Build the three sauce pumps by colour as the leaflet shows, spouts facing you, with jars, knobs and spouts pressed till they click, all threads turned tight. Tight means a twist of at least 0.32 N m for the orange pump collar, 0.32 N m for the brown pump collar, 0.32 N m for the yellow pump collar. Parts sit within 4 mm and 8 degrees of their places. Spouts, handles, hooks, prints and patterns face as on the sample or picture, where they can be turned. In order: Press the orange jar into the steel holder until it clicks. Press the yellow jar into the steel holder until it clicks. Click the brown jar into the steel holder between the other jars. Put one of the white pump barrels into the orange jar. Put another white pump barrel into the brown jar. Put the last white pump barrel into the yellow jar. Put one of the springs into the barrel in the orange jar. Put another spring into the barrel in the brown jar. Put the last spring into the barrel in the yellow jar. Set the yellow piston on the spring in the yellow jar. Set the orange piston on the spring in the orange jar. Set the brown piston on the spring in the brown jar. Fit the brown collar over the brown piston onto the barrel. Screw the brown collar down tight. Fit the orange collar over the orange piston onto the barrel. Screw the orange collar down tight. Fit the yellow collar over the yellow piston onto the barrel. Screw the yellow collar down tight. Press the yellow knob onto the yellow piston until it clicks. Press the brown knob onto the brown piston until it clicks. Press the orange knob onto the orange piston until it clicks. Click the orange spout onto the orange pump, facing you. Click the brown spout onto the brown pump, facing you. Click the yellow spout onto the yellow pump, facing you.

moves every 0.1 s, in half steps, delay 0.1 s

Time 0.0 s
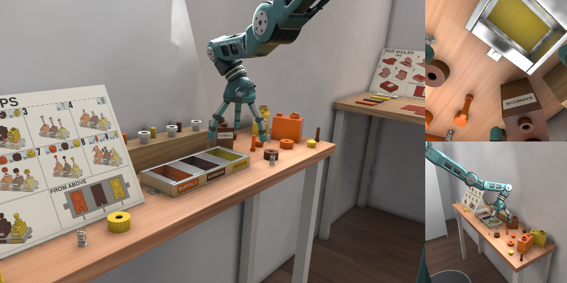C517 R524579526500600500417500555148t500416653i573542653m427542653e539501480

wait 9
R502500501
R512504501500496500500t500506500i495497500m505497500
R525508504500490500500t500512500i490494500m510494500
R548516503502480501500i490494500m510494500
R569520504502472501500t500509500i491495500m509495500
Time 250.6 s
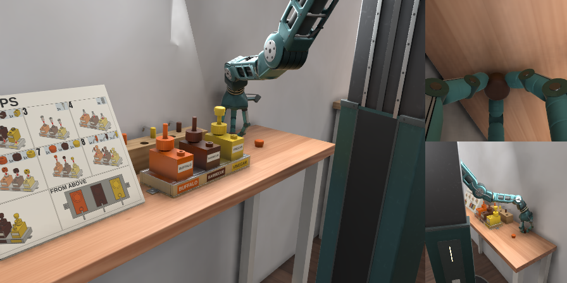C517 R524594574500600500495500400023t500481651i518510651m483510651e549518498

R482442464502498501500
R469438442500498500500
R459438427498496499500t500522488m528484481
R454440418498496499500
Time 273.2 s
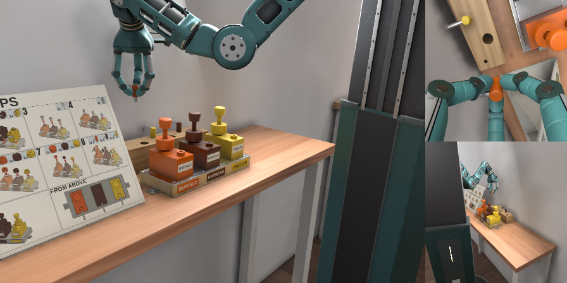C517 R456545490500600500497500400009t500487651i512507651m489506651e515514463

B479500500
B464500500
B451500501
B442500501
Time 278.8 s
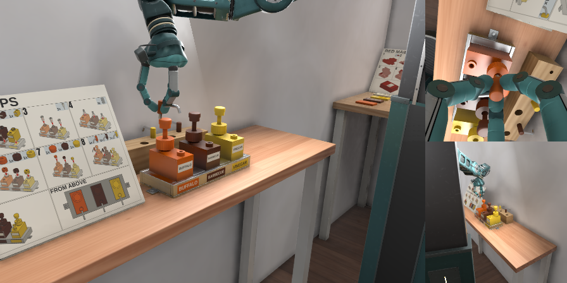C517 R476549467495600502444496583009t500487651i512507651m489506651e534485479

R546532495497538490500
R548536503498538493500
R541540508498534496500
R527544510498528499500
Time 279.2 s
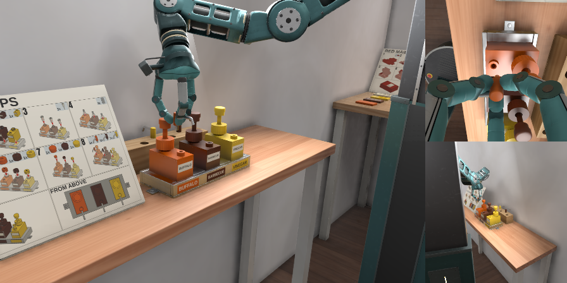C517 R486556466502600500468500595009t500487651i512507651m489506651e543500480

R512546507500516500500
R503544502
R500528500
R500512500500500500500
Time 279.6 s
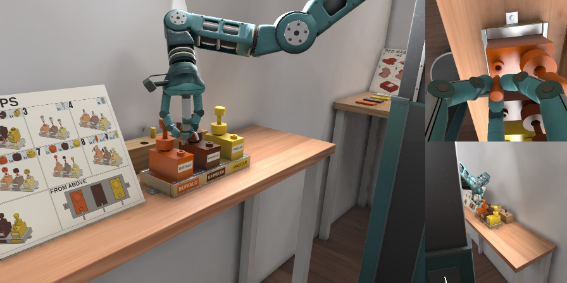C517 R488565467503600500478501597009t500487651i512507651m489506651e549506481

hold
hold
R497502498
R494506495501500498500
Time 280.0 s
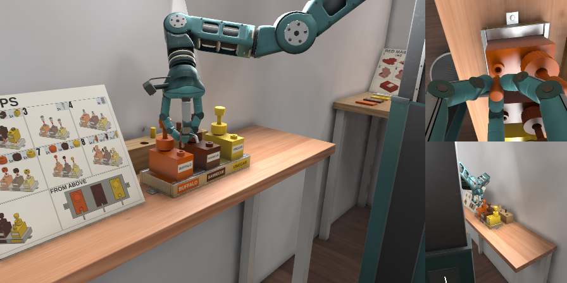C517 R488565467503600500478501598009t500487651i512507651m489506651e549506481

R494506495
hold
hold
hold
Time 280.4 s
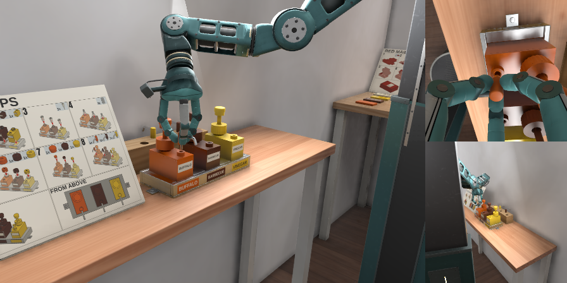C517 R487567466503600500478500598009t500487651i512507651m489506651e547504480

R500502500499500502500
R499506502498502503500
R499510502
R500512500
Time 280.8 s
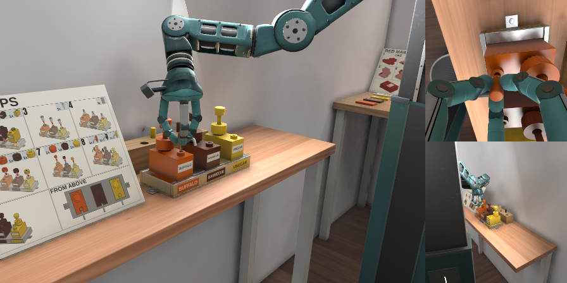C517 R487567467502600499479501598009t500487651i512507651m489506651e548505480

R500514500
R500514500503500502500
R501512498514498505500
R501510496526498509500
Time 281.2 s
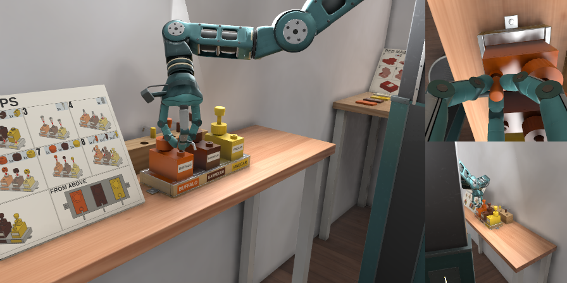C517 R487570467501600501479499598009t500487651i512507651m490506651e548505481

R501506496521500508500
R500502500t500514493i479488485
hold
hold
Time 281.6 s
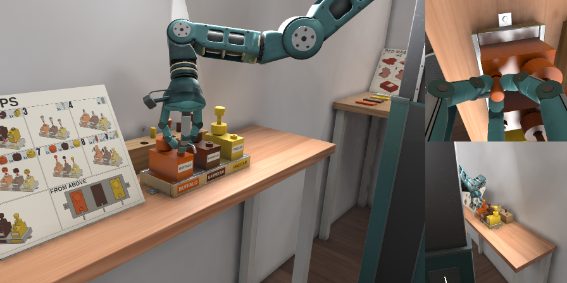C517 R487571466497599512479488597009t500487651i512507651m490506651e551509477

R499510502t500522487i470483475m530483476
R499516502t500526483i466480469m534481469
R499524502m535480469
R499530502
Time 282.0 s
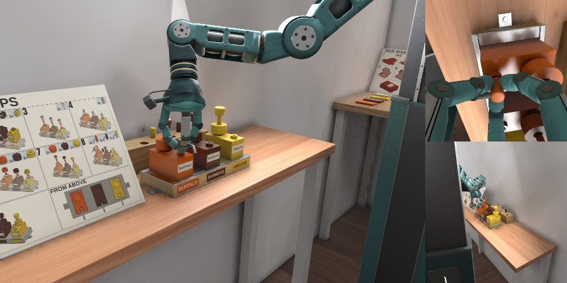C517 R487571466496599512479488597008t500488650i512507651m490506651e551508477

R499532502t500527482i466480470m534480470
R499534502
hold
hold
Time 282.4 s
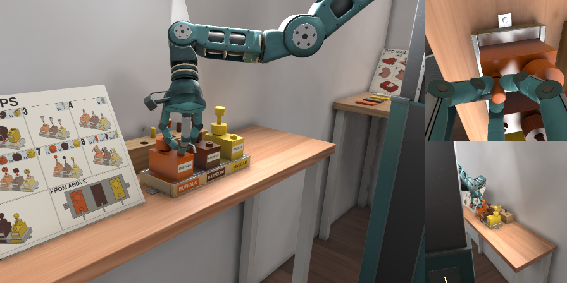C517 R487572466495599511479488597008t500489650i512507651m490506650e550508477

R499516502t500520488i473484479m527484479
R499502502t500507497i490494495m510494495
R499500502t500499500i499500500m500500501
R499500502i501500500m499500500
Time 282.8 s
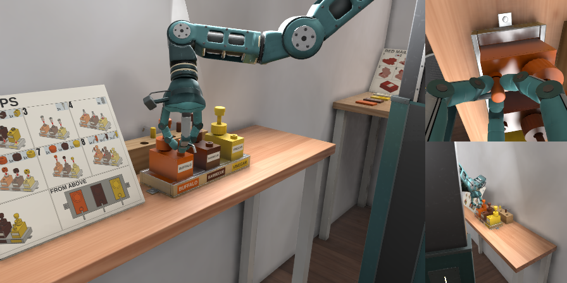C517 R487571466497599512479488597010t500487650i512507651m489506651e551509477

Rt500499499i501501499m499500499
Ri500500499m500500499
R500498500t500499499i501500499m499500499
R497480500
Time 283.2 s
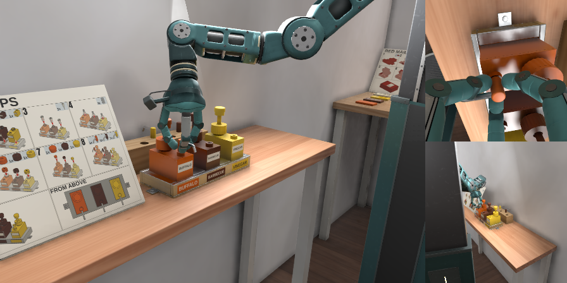C517 R487571466497599512479488597014t500485650i514508651m488507651e551509477

R498462499498498499500
R498446493495490496500
R494440491490480493500
R479436494487472490500t500499501i502501501m498501501
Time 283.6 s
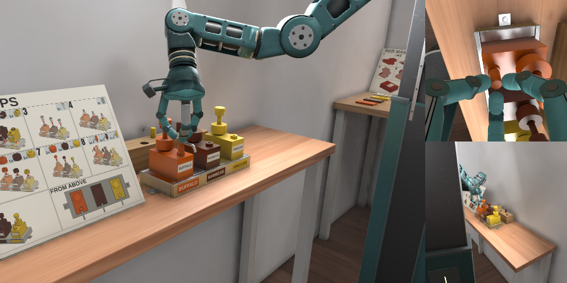C517 R487563466498599510474490596015t500484649i514508651m487508651e550508477

R462436507488470493500t500497502m497502501
R456446532491470498500t500496502i503502501m496502501
R460462557496470502500t500497502i502501501m497502501
R470478577500468507500t500497501i502501501
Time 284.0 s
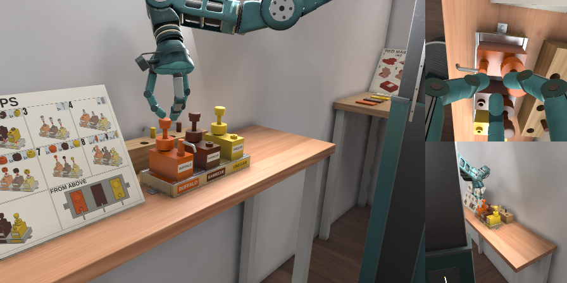C517 R480552469500600502454498589021t500481651i517510652m484509652e539494480

R477490585503464512500
R486506582508462516500
R491516573510462517500
R496524562509462514500
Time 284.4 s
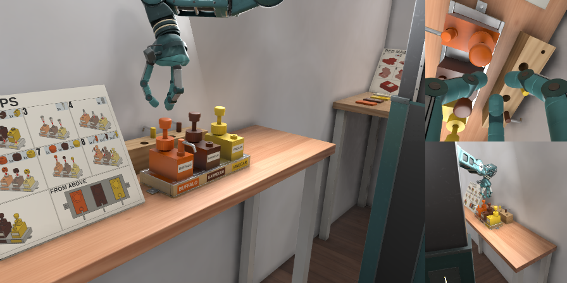C517 R475550485490599504434490574024t500479652i518510652m483510652e533482487

R497522555509462512500
R501522548508462509500
R504518545508462509500
R506516542508460506500
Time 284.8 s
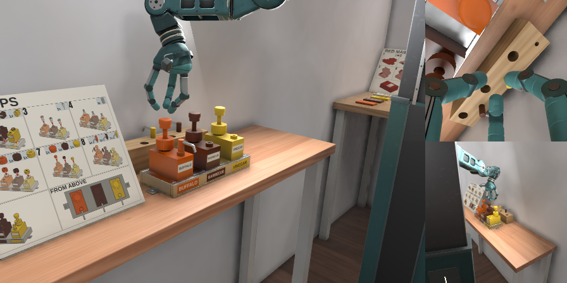C517 R474555498480598505416480550024t500479652i518510652m483510652e535484492

R507514538508460503500
R509512532507460500500
R514514528507460498500
R518514526507460498500
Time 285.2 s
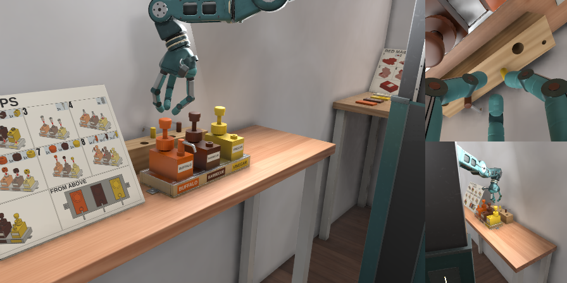C517 R476558504477597504407477527024t500479652i518510652m483510652e535484493

R519512524506460495500
R520510523505460494500
R519506522504460491500
R522506521506460489500
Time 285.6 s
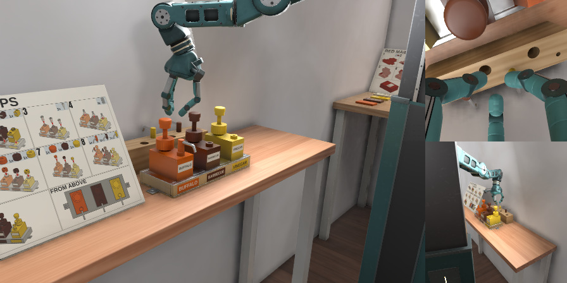C517 R480560509480598501402480499024t500479652i518510652m483510652e537486494

R519500522506462489500
R520500520504462488500
R520496520502462487500
R519494522502460487500
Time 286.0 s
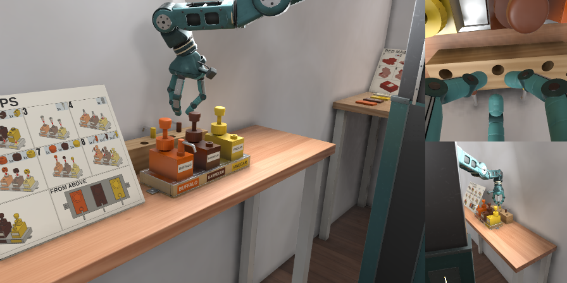C517 R484561514488599500405488471024t500479652i518510652m483510652e537486494

R518494523503460490500
R516494522502460491500
R519492522502462491500
R518490523502460491500
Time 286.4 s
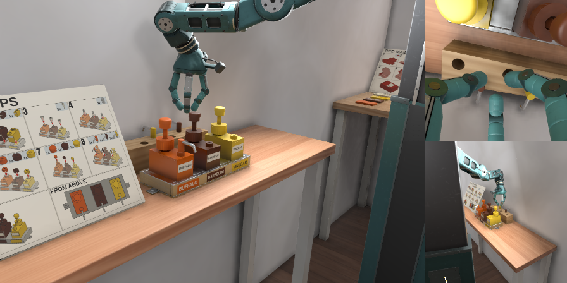C517 R487559518496600499416496445024t500479652i518510652m483510652e538489494

R520488523502460494500
R520486523501460496500
R523486522501460498500
R522486521501462498500
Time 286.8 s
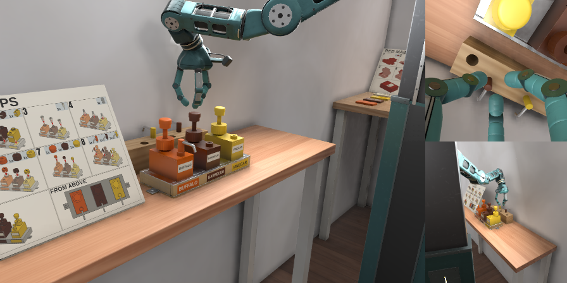C517 R492557523500600499435499424024t500479652i518510652m483510652e543497494

R522488517500464500500
R516490512500474500500
R511492508500482500500
R505496504
